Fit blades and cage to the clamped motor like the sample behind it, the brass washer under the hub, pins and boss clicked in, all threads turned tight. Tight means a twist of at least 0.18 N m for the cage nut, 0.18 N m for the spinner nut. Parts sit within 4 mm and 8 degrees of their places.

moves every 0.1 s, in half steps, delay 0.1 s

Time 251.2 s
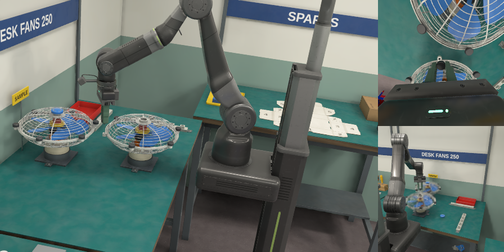C523 R443670642500600500466500594021e514553635

hold
hold
hold
hold
R503500504
hold
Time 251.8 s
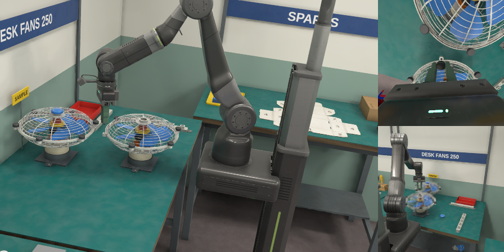C523 R443670642500600500466500594021e514552635

hold
hold
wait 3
R507520504
R512540504
R508542502499500502500
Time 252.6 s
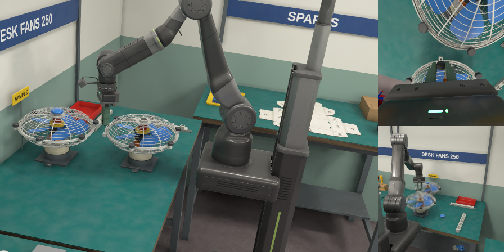C523 R444674642500600500466500594021e513553635

R504532502
R504522502
R502514501
R503516499
R503522499
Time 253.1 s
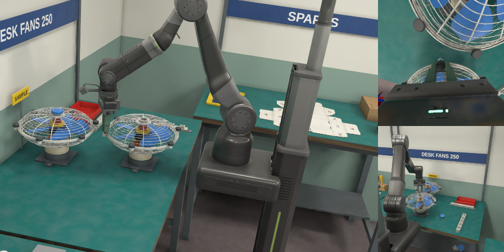C523 R445679643499600500466500594021e510555635

R503528499
R503530499
R504524500
R504514500
R506512501
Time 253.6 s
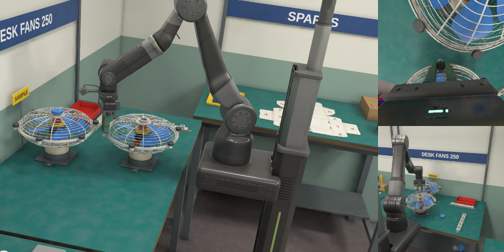C523 R444680643498600500465499594021e509555634

hold
hold
R504512500499500497510
R504512500499500497509
hold
R502504501
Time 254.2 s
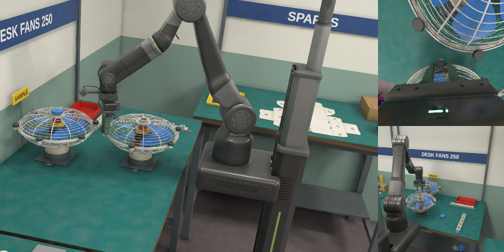C523 R445682643499600500465500594031e509556635

R502486501
R502468501
R503466499
R503480499
hold
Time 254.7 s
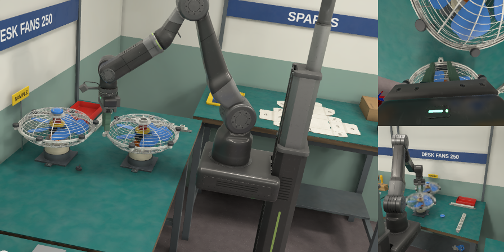C523 R445677643500600500465500594030e511554635

hold
hold
R504500502500500500478
hold
hold
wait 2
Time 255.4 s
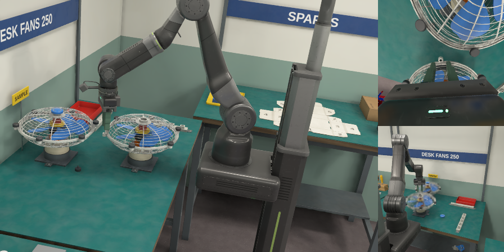C523 R445677643500600500465500594015e511554635

hold
R502502501
R502510501
R503516499
R503516499
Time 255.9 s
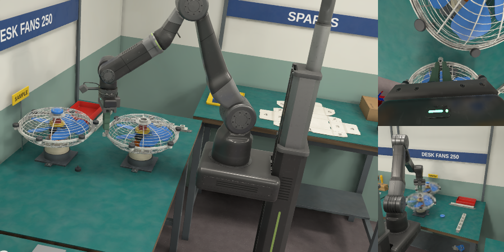C523 R445678643500600500465500594006e511554635

R502514501
R502514501
R502512501
R503510499
R503508499
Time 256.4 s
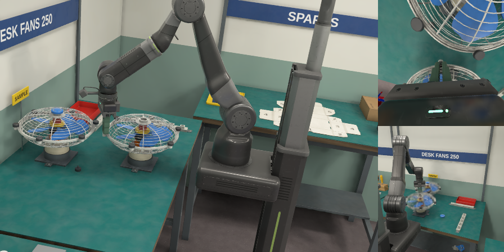C523 R445682643500600500465500594006e508556634

hold
R503500499
R503488499
R502476501
R502474501
R502482501
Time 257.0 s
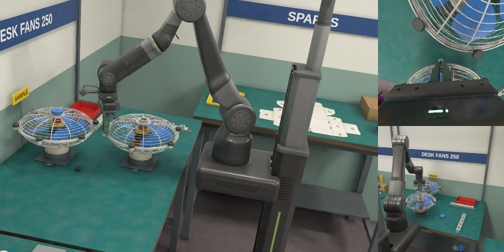C523 R445680643500600500465500594006e509555635

hold
hold
hold
R503498499500500500524
hold
hold
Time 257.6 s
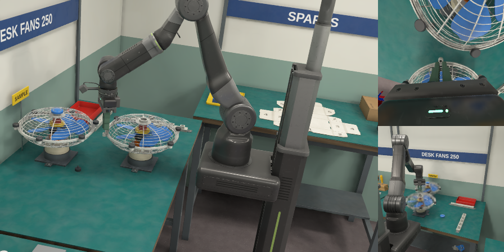C523 R445678643500600500465500594006e511554635

hold
hold
hold
R502506501
R502518501
R502520501500500500470
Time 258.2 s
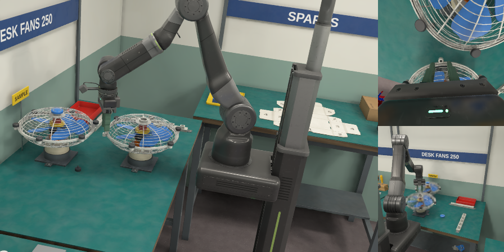C523 R445678642500600500465500594030e510554635

R502510501
hold
hold
hold
hold
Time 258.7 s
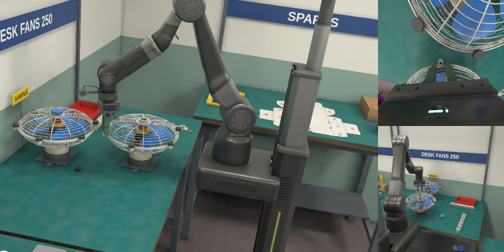C523 R445681643500600500465500594011e509556635

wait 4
R503496499
hold
hold
hold
R502480501
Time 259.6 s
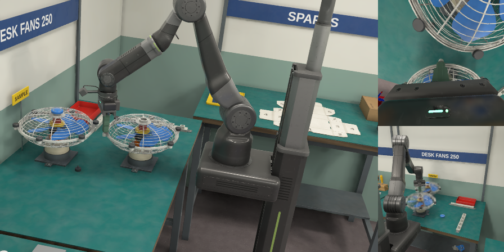C523 R444680642500600500465500594000e509555634

R500460500
R500452500
R500458500
R500474500
hold
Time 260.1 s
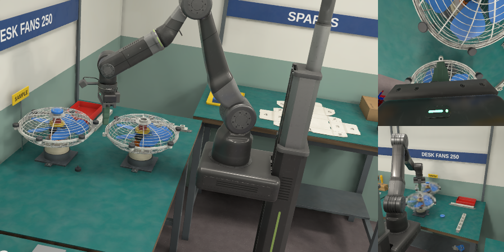C523 R444672642500600500465500594000e514553635

hold
hold
R498494490505512503500
R493490479512522504529
R491496469513528504500
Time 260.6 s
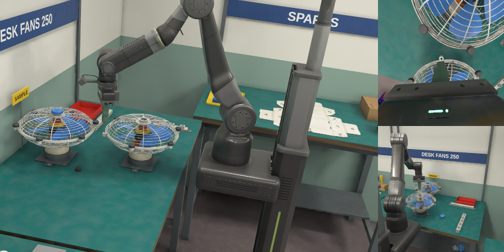C523 R443670641499600502471497596000e515552635

R490508466515532505500
R489514468516534508500
R489516468516534508500
R490516466513534509500
R490516466513534509500
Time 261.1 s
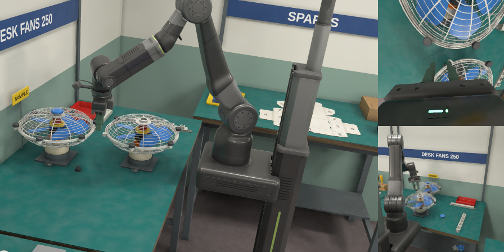C523 R440673632496598518501482598029e512554627

R489516468514532512500
R489516468514532512500
R491516469513532513500
R489516468513532515500
R489516468513532515500
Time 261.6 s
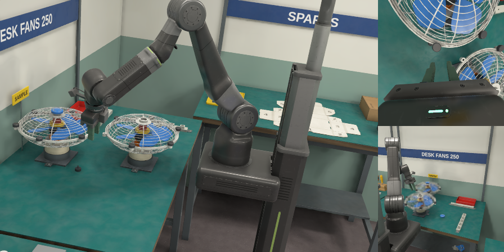C523 R437678623494594532533472590029e507559617

R489516468513532515500
R489516468514530516500
R489516468513530518500
R490516466513530520500
R489516468513530520500
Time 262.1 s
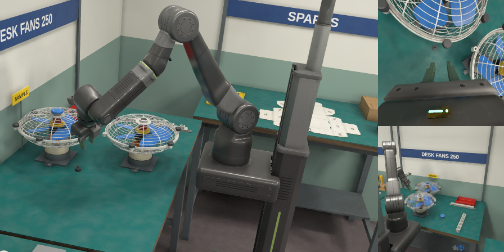C523 R433682613491588546562468572029e502567607

R488522470513528520500
R486528473512528521500
R483544489512528521500
R480556508511526523500
R483556525511526523500
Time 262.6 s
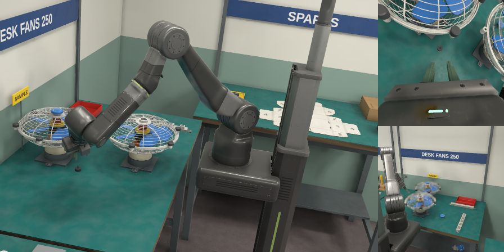C523 R428692607489580559584475549029e495578597

R488548534511526523500
R489542539510524525500
R491536540512522526500
R494532539512522526500
R496528536509520522500
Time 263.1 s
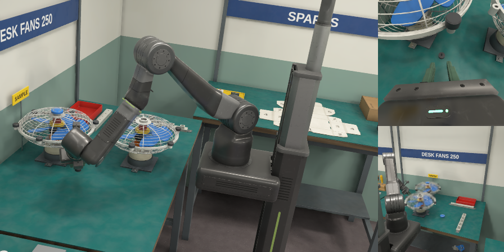C523 R425704616487570570596492526029e486590594

R498514521505512513500
R501504507502504505500
hold
hold
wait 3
R500514522
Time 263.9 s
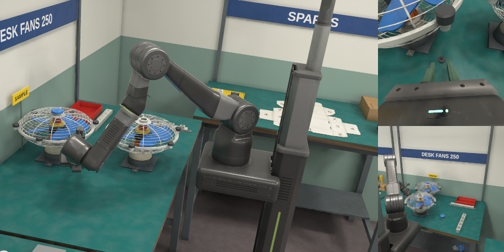C523 R424707620486567573598500519029e483594594

R500530540499500502500
R499534542
R497524530
R498512517
hold
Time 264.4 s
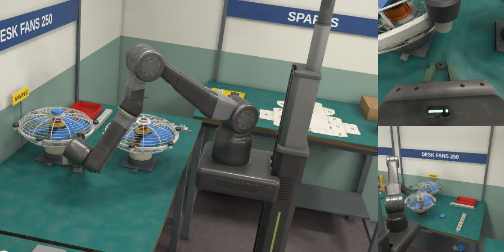C523 R423713628486567573598500519029e479598598

hold
R503498499500500500471
hold
hold
hold
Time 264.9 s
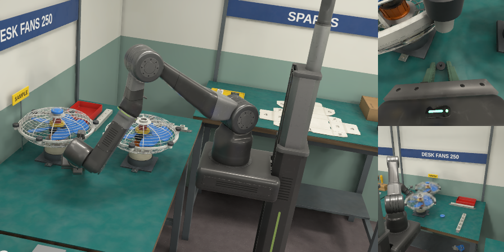C523 R423714628486567573598500519022e478598598

hold
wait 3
R506482487496498496500
R510466471489498490500
R513460464482498482500
R516468463476498477500
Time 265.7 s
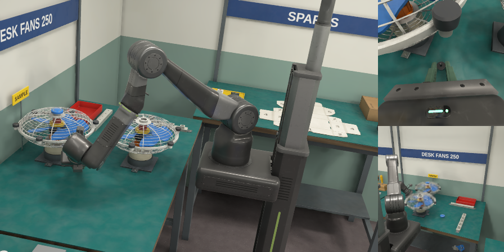C523 R424710624489571569598496520021e481595598

R517474461472498475500
R520478459472496475500
R523484458472496475500
R526488461472496475500
R528492462471496477500
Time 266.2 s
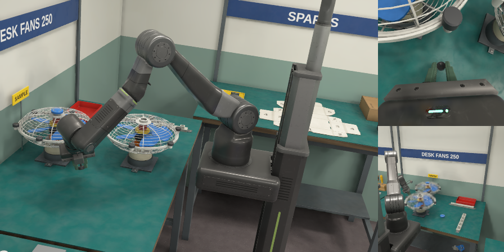C523 R429704613505587549594479526021e486586600

R528496462470494479500
R529500463470494476500
R531504464470496476500
R530506466470496479500
R533508465470494479500
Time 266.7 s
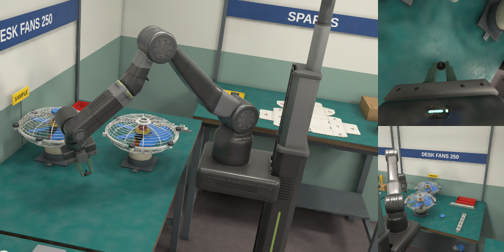C523 R437704602523594525587469538021e487583602

R531508464468494480500
R531508464468496480500
R532508467470496480500
R532506467470494480500
R531506464467494481500
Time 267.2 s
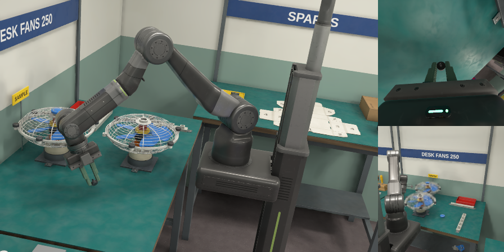C523 R445707592540592500578466552021e485585604

R531506464467496481500
R530504466467496481500
R530504466466496483500
R533504465466496483500
R532504467466496483500
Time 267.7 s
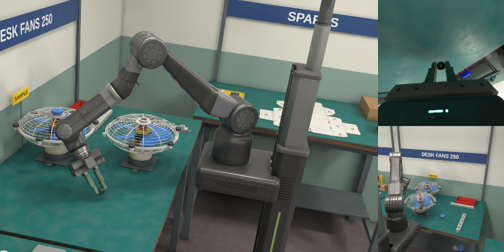C523 R453709582555580475570472566021e480589606

R530502466466498483500
R530502466465498485500
R530502466465498485500
R529502468467498486500
R529502468467498486500
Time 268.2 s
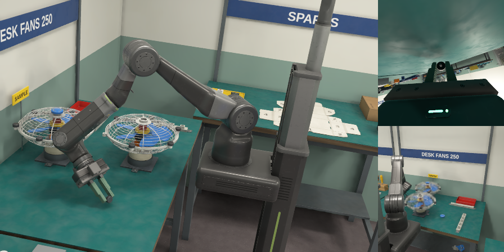C523 R461710573566559454565485574021e475597607

R529502468464500487500
R527500469466500488500
R524500474470500488500
R514498485481500493500
R506498496
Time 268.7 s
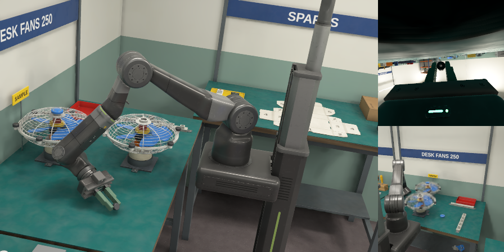C523 R467711564572535441563499577021e471606606

hold
hold
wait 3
R504512502
R504524502501500498500
R502518501
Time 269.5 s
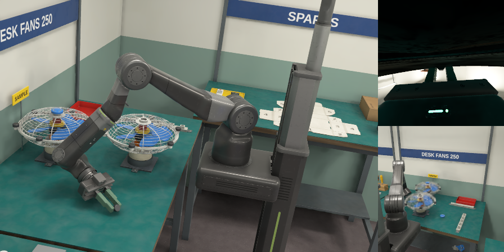C523 R468712564572534440564500577021e470608606

R499504502500500500513
hold
hold
hold
hold
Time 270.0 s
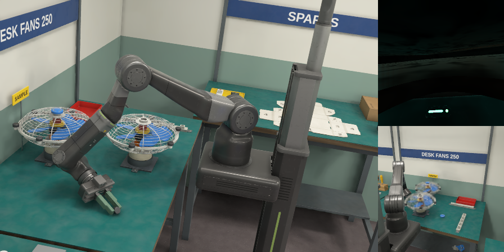C523 R468714564572536441564500577031e469609606

hold
hold
hold
hold
R501494503508500511500
R501486503518500522500
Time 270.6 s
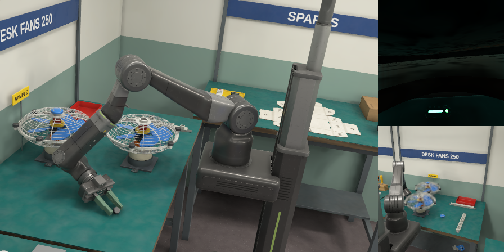C523 R468714564572537441564500577034e470609606

R504478502522498527500
R504478500524498528500
R503482499525500530500
R503486499524500532500
R504488500524500532500
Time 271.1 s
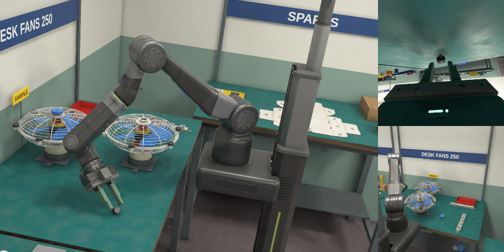C523 R468709564558566453563500577034e480592603

R504488500525500530500
R504490500525500530500
R504492500525500530500
R504494500525500530500
R504496500525498530500
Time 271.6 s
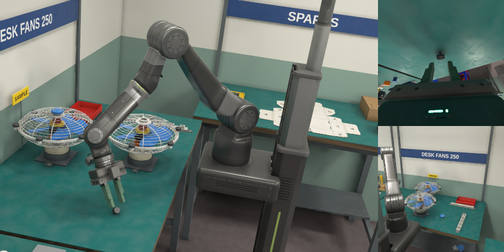C523 R469707564536589471564500577034e495578597

R505498498525498530500
R505498498524500532500
R506498501524500532500
R504498500525500530500
R504502500525500530500
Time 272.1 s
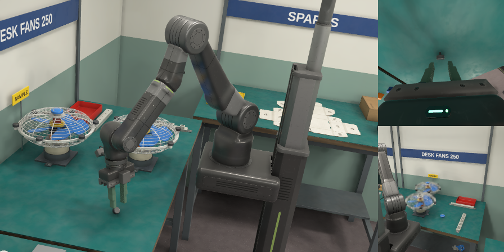C523 R469707563509599493563500578034e509571590

R504502500524500532500
R504502500524500532500
R504502500525500530500
R502504501525500530500
R502504501524500532500
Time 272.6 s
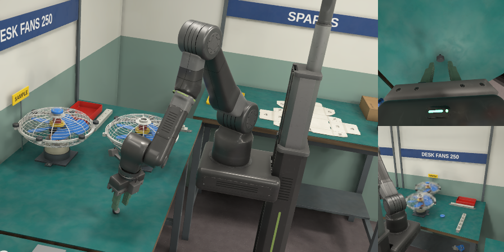C523 R470708563480597517563499578034e518571581

R503504499524500532500
R503504499524500532500
R500504500524500532500
R501504503524500532500
R501506503523500529500
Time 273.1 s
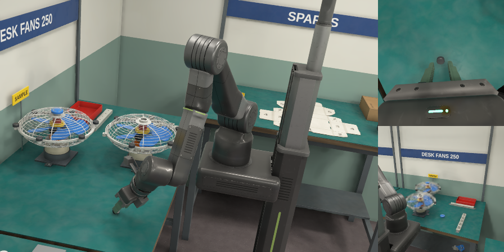C523 R471709562454580538563500578034e523579569

R502504501521500526500
R500502500513500518500
hold
hold
hold
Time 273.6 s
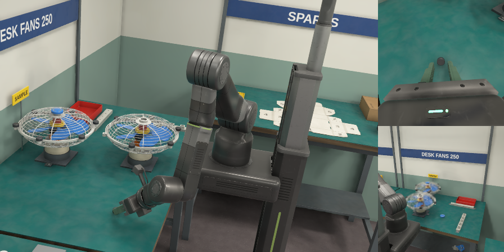C523 R471710562442567547563500578034e526587561

hold
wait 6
R491508509501500503500
R484516514504500506500
R484516514
R488510512
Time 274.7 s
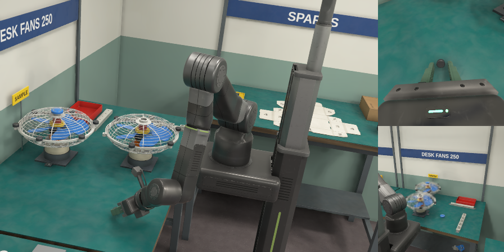C523 R468712564441564548563500578034e524589560

R494506508
hold
hold
R501498503500500500466
hold
hold
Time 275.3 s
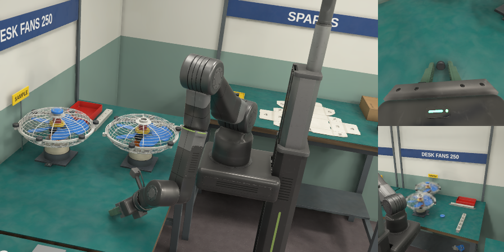C523 R467714565440564548563500578034e522591560

hold
hold
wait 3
R511478492499498497500
R522454487501496494500
R525430499501494489500
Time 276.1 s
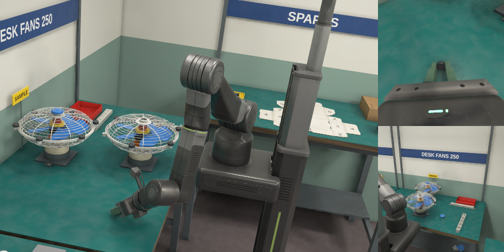C523 R468712564441565548563500578021e523589561

R516418521502490483500
R499426551501486476500
R484442573501482471500
R474458583499478470500
R470468583499478470500
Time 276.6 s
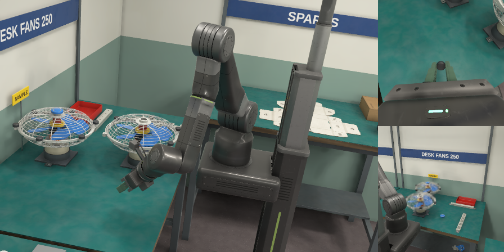C523 R470694572448575542552489585021e527569578

R469474585499478470500
R470474583497476470500
R470474583496474471500
R470474583495474473500
R470474583495474473500
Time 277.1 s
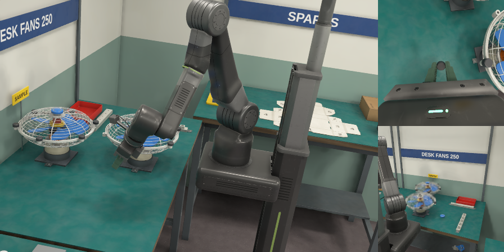C523 R461686595463588529527480594021e523556602

R470472583495472475500
R470472583495472475500
R470472583492472476500
R471472581492470476500
R471472581492470476500
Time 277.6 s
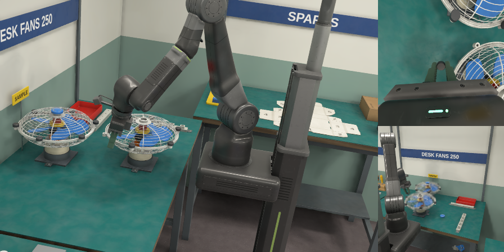C523 R453679617480597516498484599021e521551620

R471472581489470477500
R473474582488470479500
R476476571490474484500
R481480556491480487500
R491488531495488491500
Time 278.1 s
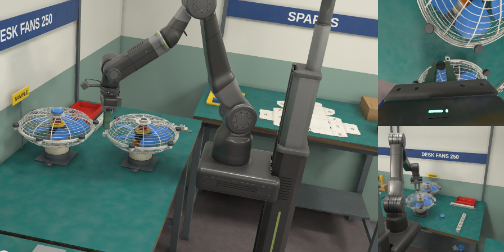C523 R445672639497600502471497596021e516552633

hold
hold
R503498499
hold
hold
hold
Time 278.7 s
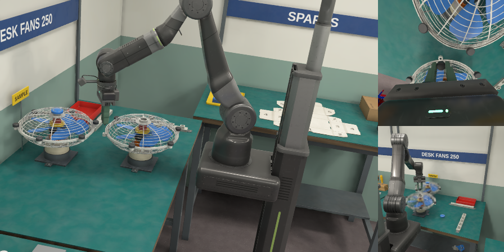C523 R443671642501600500466500594021e514553635

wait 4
R503498499
hold
hold
hold
R503522499
R504542497499500502500
R503544499
R502530501
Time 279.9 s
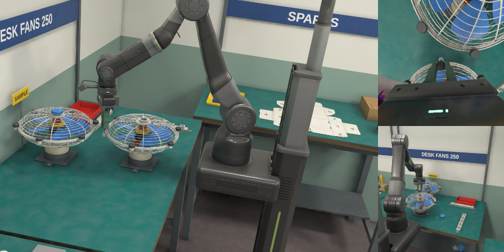C523 R444677642500600500466500594021e511554635

R502520501
R503516499
R503516499
R503518499
R503522499
